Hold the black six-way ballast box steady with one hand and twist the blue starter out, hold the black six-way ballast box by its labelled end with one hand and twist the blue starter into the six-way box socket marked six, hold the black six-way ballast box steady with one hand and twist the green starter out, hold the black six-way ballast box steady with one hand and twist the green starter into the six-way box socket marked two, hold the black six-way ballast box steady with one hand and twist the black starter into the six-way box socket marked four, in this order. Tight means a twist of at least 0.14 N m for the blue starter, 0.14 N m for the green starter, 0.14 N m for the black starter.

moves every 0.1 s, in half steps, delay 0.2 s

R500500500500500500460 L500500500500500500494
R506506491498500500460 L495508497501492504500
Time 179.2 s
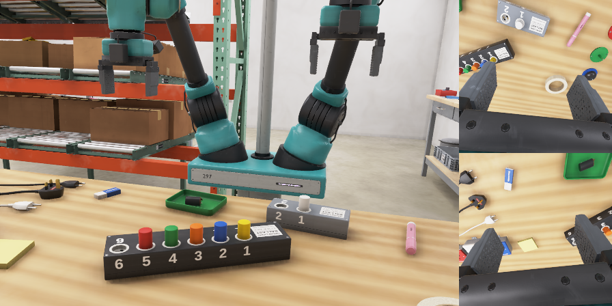C514 R445518451500600500596500474094 L552502418499600499597501474094

R518514476494498501460 L486522493500480510500
R533524461492496502460 L479536488501464516500
R543530448488496500460 L472548483502452520500
R548536437486494501464 L467558478503444524500
R551538432484494501500 L461560477506440527500
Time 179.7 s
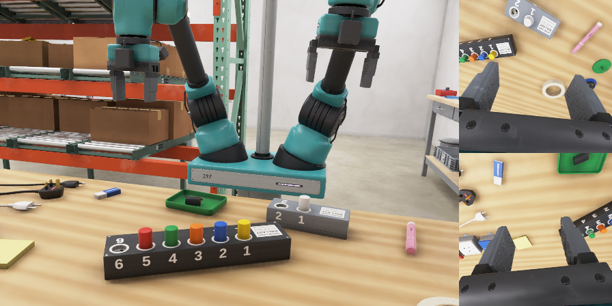C514 R452522443499600494597499476053 L548510416488599499599512498088

R555540430484494501500 L463560477508440529500
R555538430482494502500 L463562479508440529500
R553540432482494502500 L463562479512440530500
R555540432482494504500 L463560477517442531500
R555540430484496503500 L463560477519444531500
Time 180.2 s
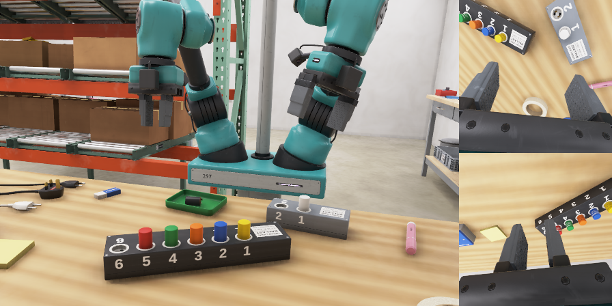C514 R466533425499598479598498482026 L537526409464593493578534553088

R555540430484494501500 L463560477521444532500
R555540430482494502500 L463562477525446534500
R555538428482494504500 L463562477529448533500
R553538430482494504500 L465558477531450532500
R555540430482494504500 L463560477533450534500
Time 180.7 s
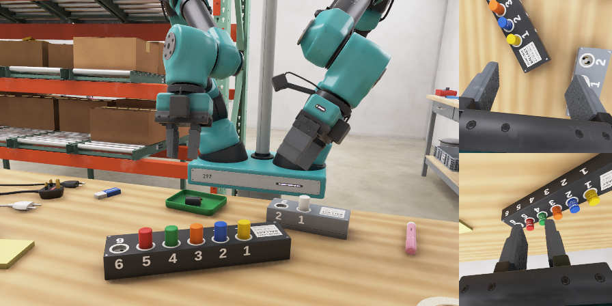C514 R481544406497594465599498487026 L527543403443581488529534589088

R554538434484496503500 L465558479532454534500
R552536434484496503500 L465556479532458534500
R540528447486496503500 L472544481528466527500
R530522459490496502500 L479534486522474520500
R518512476494498501500 L488518492513486514500
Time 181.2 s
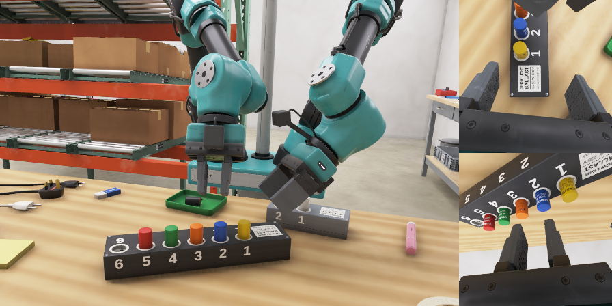C514 R495554388496588453600500491026 L518558397426565483483507598088

hold
R500500498498500498500
hold
hold
R498510500 L502510498500498500500
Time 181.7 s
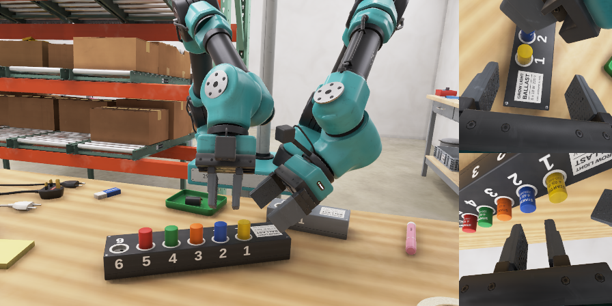C514 R498555385497587450600500492026 L517560395423562482477500597088

R492526500 L503524495
R492534500 L503538493
R496530499 L501542496
R500526500 L500544500
R500518500 L500536500500500500467
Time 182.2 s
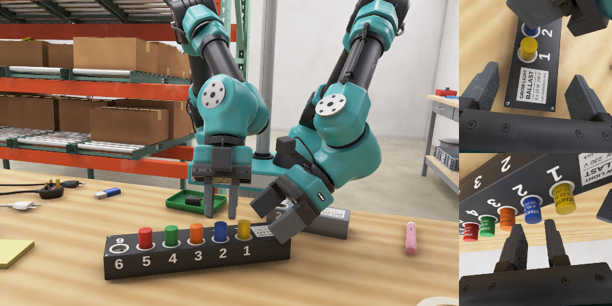C514 R496561385496587450600500492026 L517568394424562481476500597088

R500510500 L500526500
R500506500 L500510500
hold
hold
R500498500500500502483
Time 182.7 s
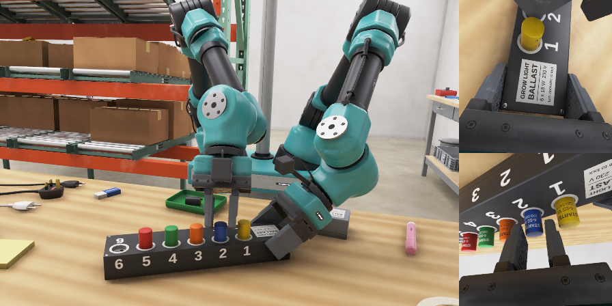C514 R496564385497587450600500492026 L517573394424562481476500597070

hold
R500500500500500500500
hold
hold
hold
hold
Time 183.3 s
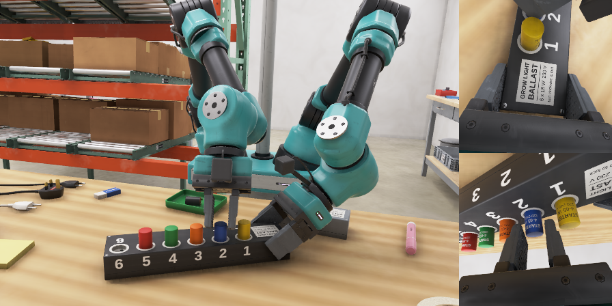C514 R496564385496587450600500492025 L517573394424562481476500597070

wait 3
R500500500500498500500
R502500500500484500500
R502500500500468500500
R502500500500462500500
R502500502498462500500
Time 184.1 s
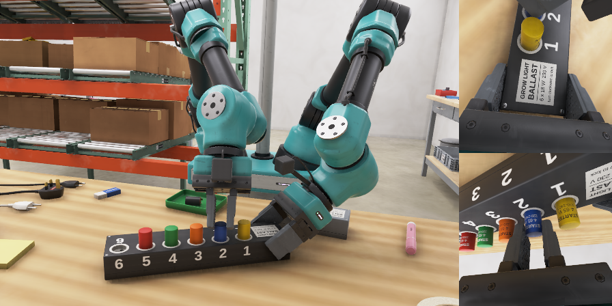C514 R497564385500587450600500501019 L517573394424562481476500597070

R502500502498462500500
R502500500500462500500
R502500500500462502500
R502500502500462502500
R502500502500462500500
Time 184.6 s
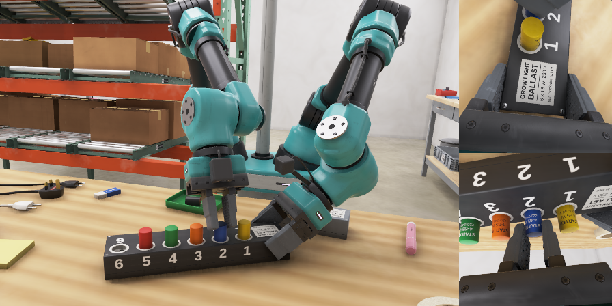C514 R497564385518587453593500536019 L517573394424562481476500597070

R502500502500462500500
R500500502500462502500
R500500502500462502500
R500500502500462500500
R500500502500464500500
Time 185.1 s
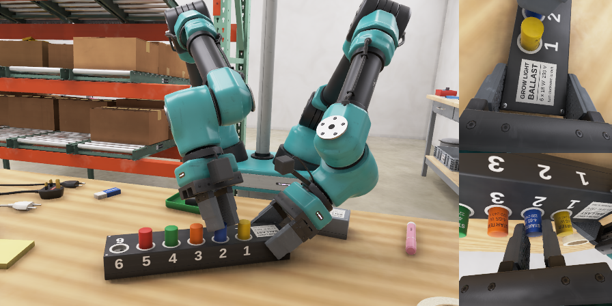C514 R498564386534587463574500567019 L517573395424562481476501597070

R500500502498472502500
R500498500498480500500
R500496500500490500500
R498494500
hold
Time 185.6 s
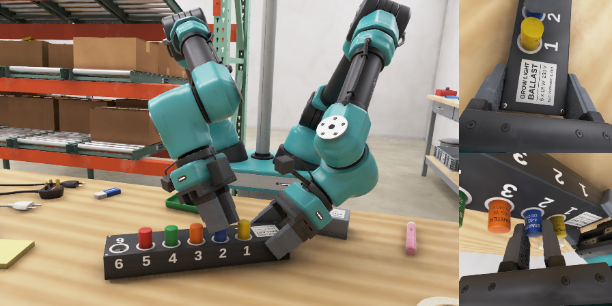C514 R499564386542586472555500583019 L517573395424562481476501597070

hold
R500496500
R500480500500502500500
R498462498500504500500
R489446496
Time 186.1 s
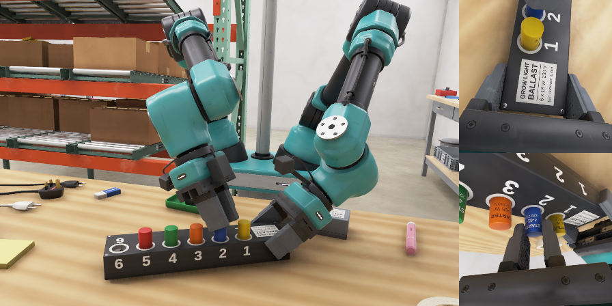C514 R498563386542586473554500584019 L517573394424562481476501597070

R474442495
R442462487
R414488479500502500500
R401502475500504500500
R401500475
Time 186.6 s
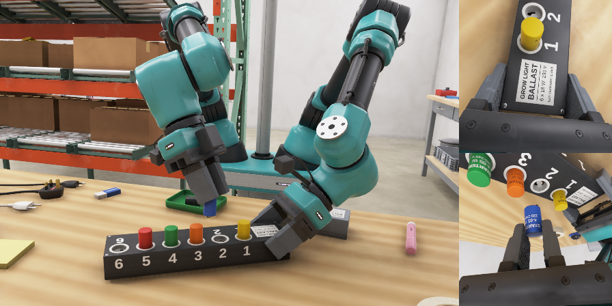C514 R489551384542586472556500583019 L517573394424562481476501597070

R401500477500502500500
R410504480500502500500
R431516483
R457530488500502500500
R480540494
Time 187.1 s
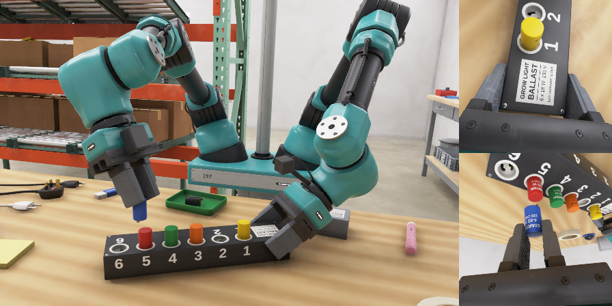C514 R465551378541586471557500582019 L517573394424562481476501597070

R494540499
R502524500
R500508500
hold
hold
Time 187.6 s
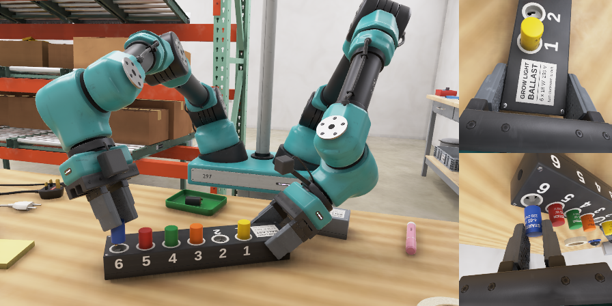C514 R459560377541586471558500581019 L517573394424562481476501597070

R500502500
R500506502
R500510502
R500510500
R500510500500502502500
R500510500
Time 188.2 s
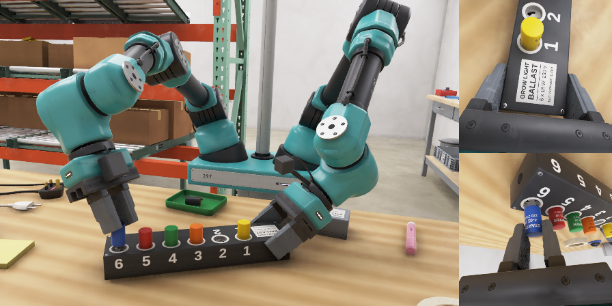C514 R459561377541586471558500581019 L517573394424562481476501597070

R500510500
R500510500
R500508500
R500506500
R500502500500508500500
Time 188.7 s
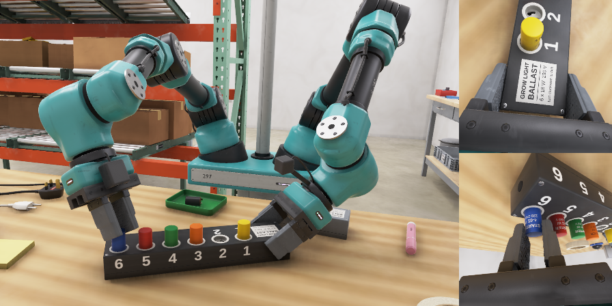C514 R460564377540587471559500581019 L517573394424562481476501597070

R498502498500522500500
R498502498500532500500
R498502498500536500500
R498500498500536500500
R498500498500536500500
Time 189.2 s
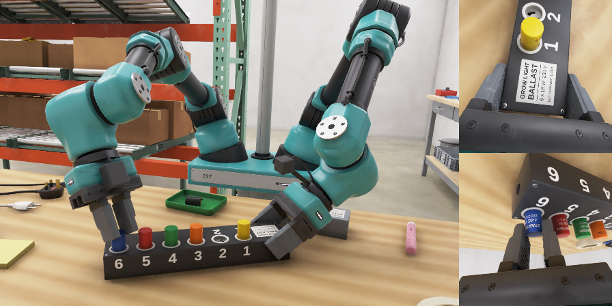C514 R459564377534587464572500569019 L517573394424562481476501597070

R498500500500534500500
R498500500500534500500
R498502500500536500500
R498502500500536500500
R498500500500534498500
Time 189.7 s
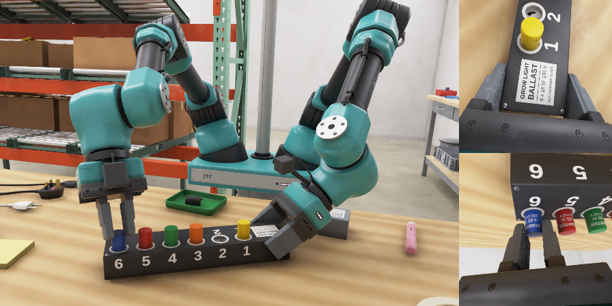C514 R459564376520587454591501541019 L517573394424562481476501597070

R498500500500534498500
R498500500500534500500
R498500500502534500500
R498500500500536498500
R498500500500536498500
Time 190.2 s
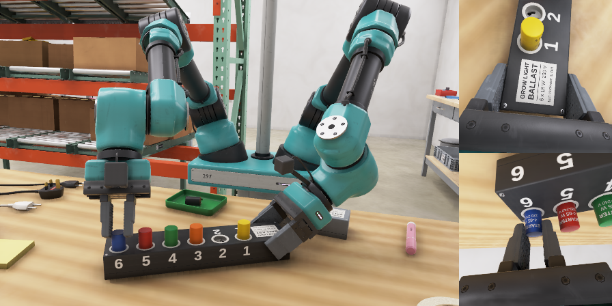C514 R458564376504586450600501510019 L517573394424562481477501597070

R500500500500530498500
R500500500500518500500
R500500500500510500500
hold
hold
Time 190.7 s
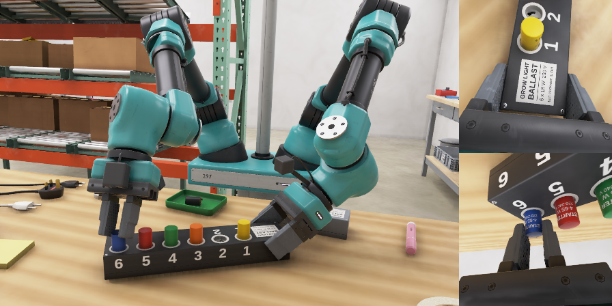C514 R457564376492586450599501485020 L517573394424562481477501597070

hold
R502500500500504500500
R500500500500508500500
hold
R502500500500504500500
hold
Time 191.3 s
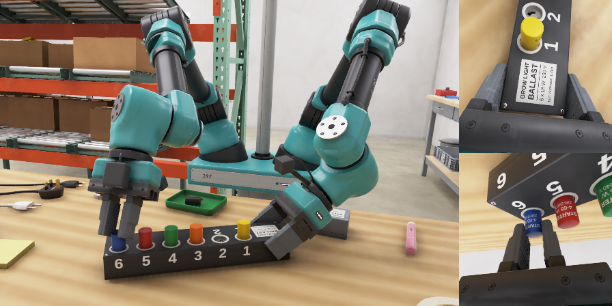C514 R457564376490586450598501481020 L517573394424562481477501597070

hold
R502500500500500500510
R502500500500500500506
hold
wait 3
R500498500
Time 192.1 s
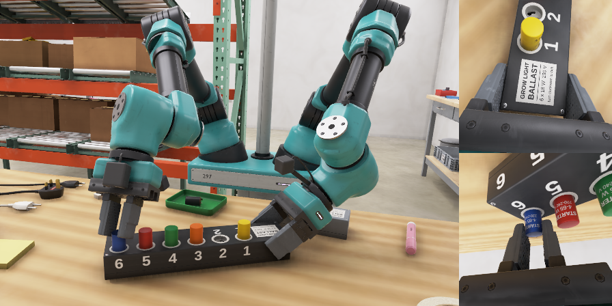C514 R457564376489586451598501480021 L517573394424562481477501597070

R498482500
R502464502502498500505
R526456507502486500500
R551462510502470500500
R570478514502458500500
